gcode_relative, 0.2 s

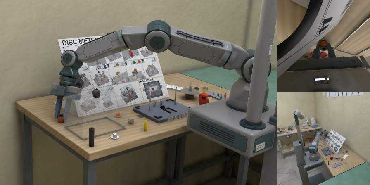R 493 582 26, -18 32 -93, -87 -49 0, 24. Base. Camera -852 1321 631, 73 -61 -31, -63 -78 5

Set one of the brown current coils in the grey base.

G91 G1 X0.2 Y-0.8 Z15.4 A0.0 B0.0 C0.0 S20.3
